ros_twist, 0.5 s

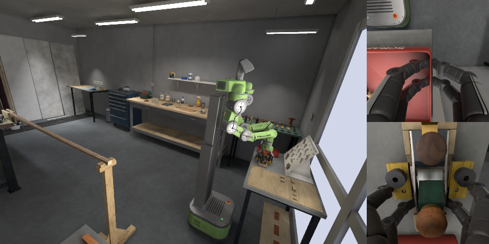R 372 123 23, -1 2 -100, -100 0 1, 115, tips 18 -61 145, 18 70 146, -18 34 146, -18 -27 146. L 341 413 15, 0 0 -100, 6 100 0, 0, tips 18 10 144, 18 -2 143, -18 0 143, -18 12 144. Base. Camera 301 -1441 766, -44 84 -32, 87 49 8

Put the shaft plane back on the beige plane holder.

right_twist: {linear: {x: 0.000, y: 0.000, z: -0.002}, angular: {x: 0.00, y: 0.00, z: 0.00}}
right_gripper: {position: 0.101}
right_thumb: {thumb_x: 0.000, thumb_y: -0.066, thumb_z: 0.008}
right_index: {index_x: -0.002, index_y: 0.097, index_z: 0.014}
right_middle: {middle_x: 0.000, middle_y: 0.074, middle_z: 0.044}
right_ring: {ring_x: -0.002, ring_y: -0.062, ring_z: 0.040}
left_twist: {linear: {x: 0.001, y: 0.001, z: -0.002}, angular: {x: 0.00, y: 0.00, z: 0.00}}
left_gripper: {position: 0.000}
left_thumb: {thumb_x: 0.000, thumb_y: 0.037, thumb_z: 0.023}
left_index: {index_x: 0.000, index_y: -0.052, index_z: 0.047}
left_middle: {middle_x: 0.002, middle_y: -0.051, middle_z: 0.053}
left_ring: {ring_x: -0.002, ring_y: 0.055, ring_z: 0.043}
cmd_vel: {linear: {x: 0.000, y: 0.000}, angular: {z: 0.000}}
